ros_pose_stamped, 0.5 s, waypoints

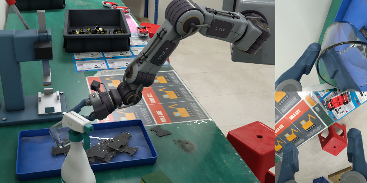R 446 -211 361, 0 0 -100, 0 -100 0, 72. L 529 472 128, 84 45 -31, -27 -14 -95, 2. Base. Camera 198 1383 713, 14 -88 -46, -98 -17 3
right_pose: {position: {x: 0.4465, y: -0.2108, z: 0.3608}, orientation: {x: -1.000, y: 0.000, z: 0.000, w: 0.000}}
right_gripper: {position: 0.0720}
left_pose: {position: {x: 0.5294, y: 0.4722, z: 0.1280}, orientation: {x: -0.692, y: 0.417, z: -0.304, w: 0.505}}
left_gripper: {position: 0.0024}
base: {forward: 0.0000, left: 0.0000, turn_left: 0.000}

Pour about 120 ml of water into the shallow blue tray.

right_pose: {position: {x: 0.4468, y: -0.2109, z: 0.3610}, orientation: {x: -1.000, y: 0.000, z: 0.000, w: 0.000}}
left_pose: {position: {x: 0.5472, y: 0.4811, z: 0.1456}, orientation: {x: -0.778, y: 0.467, z: -0.218, w: 0.360}}
left_gripper: {position: 0.0000}
base: {forward: 0.0001, left: -0.0002, turn_left: 0.000}
